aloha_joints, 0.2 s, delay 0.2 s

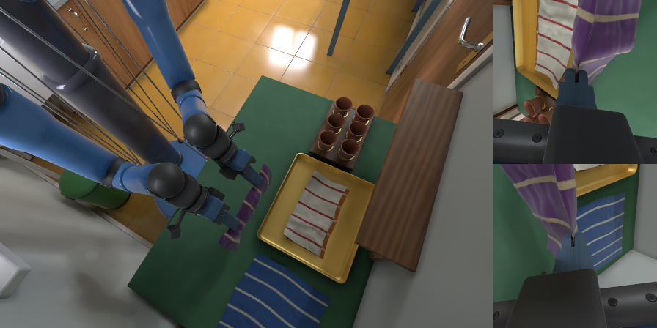R joints -9 5 127 -5 -95 -84, 540 -164 174, 61 0 -80, 79 1 61, 2. L joints -37 16 112 -22 -96 -61, 539 -29 174, 61 0 -80, -80 -1 -61, 2. Torso joints 641. Base. Camera 656 -197 796, -25 30 -92, 87 48 -8
[-0.650, 0.275, 1.959, -0.382, -1.683, -1.060, 0.02, -0.156, 0.085, 2.217, -0.094, -1.655, -1.467, 0.02, 0.641, 0.000, 0.000, 0.000]

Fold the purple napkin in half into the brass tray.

[-0.512, 0.219, 1.988, -0.355, -1.519, -1.159, 0.03, -0.299, 0.144, 2.091, -0.200, -1.499, -1.343, 0.03, 0.641, 0.000, 0.000, 0.000]
